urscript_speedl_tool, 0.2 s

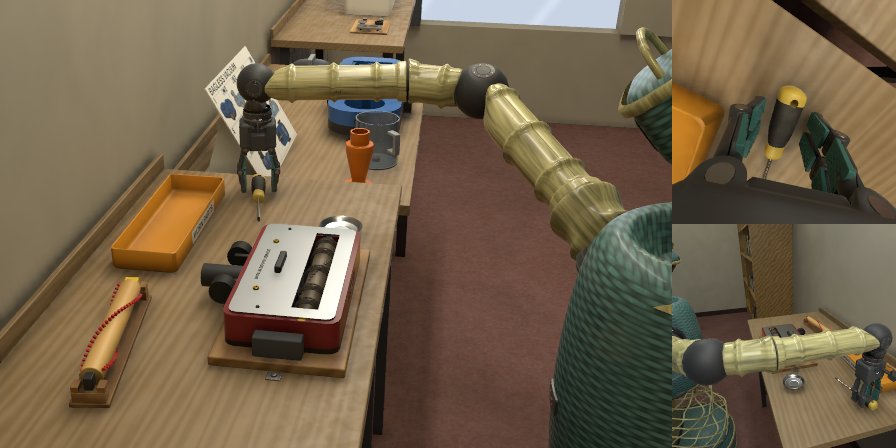R -163 760 1746, 0 100 -1, 100 0 9, 56. Camera 744, 1 44 90, 100 -2 0

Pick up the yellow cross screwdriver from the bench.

speedl(in_tool([0.000, 0.001, 0.044, 0.00, 0.00, 0.00]), a=5)
rq_move(128)
